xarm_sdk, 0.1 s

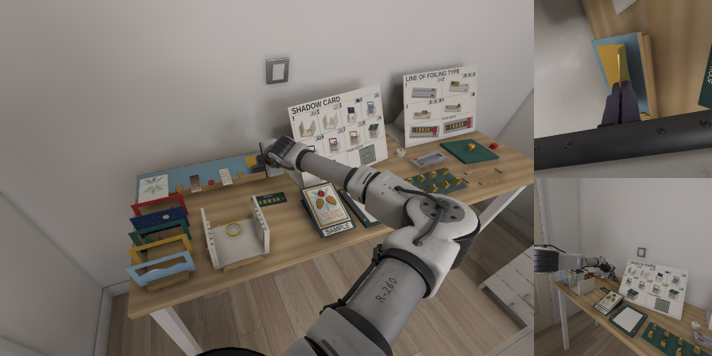R 860 -268 103, 72 -4 -69, -69 4 -72, 1. Camera 247 -31 626, 69 -28 -67, -37 -93 0
arm.set_servo_cartesian([860.2, -267.9, 103.3, -133.7, 0.0, -93.2])
arm.set_gripper_position(10)

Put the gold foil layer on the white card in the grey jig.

arm.set_servo_cartesian([870.8, -267.9, 118.3, -133.7, 0.1, -93.2])
arm.set_gripper_position(2)
